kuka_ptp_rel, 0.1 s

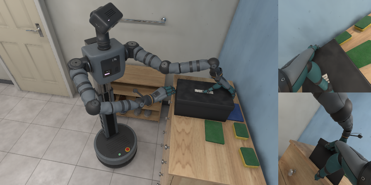R joints 75 10 -102 88 -131 -10 -151, 372 245 80, -1 74 -68, 11 67 73, 96, tips 15 -12 123, 21 106 124, 4 106 125, -12 107 121, -27 103 103. L joints 85 10 58 42 -58 -77 1, 590 453 130, -4 -13 -99, -70 -71 12, 96, tips 15 36 106, 21 -130 107, 4 -130 108, -13 -131 104, -31 -125 83. Torso joints 790. Camera 930 -360 855, -60 42 -69, 57 82 1

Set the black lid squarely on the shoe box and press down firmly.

R: PTP_REL {A1 0.02, A2 -0.04, A3 -0.02, A4 -0.05, A5 0.01, A6 -0.02, A7 0.02}
L: PTP_REL {A1 0.01, A2 0.04, A3 0.00, A4 -0.07, A5 0.00, A6 0.02, A7 0.02}
